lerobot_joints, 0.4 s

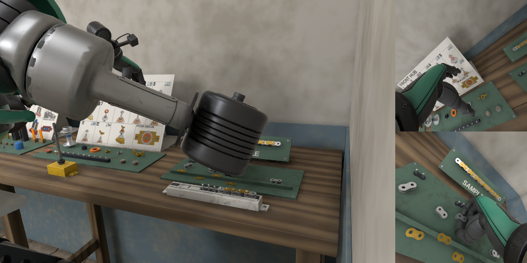R joints 42 57 -52 91 44 -49 35, 562 -320 2, 0 0 -100, 100 1 0, 7, tips 18 31 106, 18 63 108, 6 44 74, -10 40 66, -22 39 60. L joints 58 3 -34 88 12 -100 34, 589 24 223, 0 0 -100, -100 0 0, 96, tips 15 12 123, 21 -106 124, 4 -106 125, -13 -107 122, -28 -104 102. Torso joints 284. Base. Camera -210 -598 370, 86 43 -28, 43 -90 -6
{"right_j1.pos": 42.1, "right_j2.pos": 57.5, "right_j3.pos": -51.5, "right_j4.pos": 91.3, "right_j5.pos": 43.8, "right_j6.pos": -49.5, "right_j7.pos": 34.6, "right_grip.pos": 7, "right_thumb_x.pos": 17.6, "right_thumb_y.pos": 31.5, "right_thumb_z.pos": 106.3, "right_index_x.pos": 17.8, "right_index_y.pos": 62.7, "right_index_z.pos": 107.6, "right_middle_x.pos": 6.4, "right_middle_y.pos": 43.6, "right_middle_z.pos": 73.9, "right_ring_x.pos": -9.7, "right_ring_y.pos": 39.8, "right_ring_z.pos": 65.9, "right_little_x.pos": -21.6, "right_little_y.pos": 39.4, "right_little_z.pos": 59.8, "left_j1.pos": 58.3, "left_j2.pos": 3.0, "left_j3.pos": -34.0, "left_j4.pos": 88.2, "left_j5.pos": 11.7, "left_j6.pos": -100.2, "left_j7.pos": 34.5, "left_grip.pos": 100, "left_thumb_x.pos": 15.0, "left_thumb_y.pos": 12.0, "left_thumb_z.pos": 123.1, "left_index_x.pos": 21.1, "left_index_y.pos": -105.7, "left_index_z.pos": 124.2, "left_middle_x.pos": 3.9, "left_middle_y.pos": -106.2, "left_middle_z.pos": 125.3, "left_ring_x.pos": -12.6, "left_ring_y.pos": -106.9, "left_ring_z.pos": 121.5, "left_little_x.pos": -28.1, "left_little_y.pos": -104.4, "left_little_z.pos": 102.2, "t1.pos": 283.8, "forward.pos": 0.0, "left.pos": 0.0, "turn_left.pos": 0.0}

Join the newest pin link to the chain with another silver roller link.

{"right_j1.pos": 42.1, "right_j2.pos": 57.4, "right_j3.pos": -51.6, "right_j4.pos": 91.1, "right_j5.pos": 43.8, "right_j6.pos": -49.4, "right_j7.pos": 34.5, "right_grip.pos": 0, "right_thumb_x.pos": 17.6, "right_thumb_y.pos": 36.5, "right_thumb_z.pos": 106.3, "right_index_x.pos": 18.8, "right_index_y.pos": 57.6, "right_index_z.pos": 107.6, "right_middle_x.pos": 6.3, "right_middle_y.pos": 43.7, "right_middle_z.pos": 74.2, "right_ring_x.pos": -9.7, "right_ring_y.pos": 39.8, "right_ring_z.pos": 65.9, "right_little_x.pos": -21.3, "right_little_y.pos": 39.4, "right_little_z.pos": 59.0, "left_j1.pos": 58.3, "left_j2.pos": 3.0, "left_j3.pos": -34.0, "left_j4.pos": 88.2, "left_j5.pos": 11.7, "left_j6.pos": -100.2, "left_j7.pos": 34.5, "left_grip.pos": 100, "left_thumb_x.pos": 15.0, "left_thumb_y.pos": 12.0, "left_thumb_z.pos": 123.1, "left_index_x.pos": 21.1, "left_index_y.pos": -105.6, "left_index_z.pos": 124.2, "left_middle_x.pos": 3.9, "left_middle_y.pos": -106.2, "left_middle_z.pos": 125.3, "left_ring_x.pos": -12.6, "left_ring_y.pos": -106.9, "left_ring_z.pos": 121.5, "left_little_x.pos": -28.1, "left_little_y.pos": -104.4, "left_little_z.pos": 102.2, "t1.pos": 283.7, "forward.pos": -0.1, "left.pos": 0.0, "turn_left.pos": 0.0}
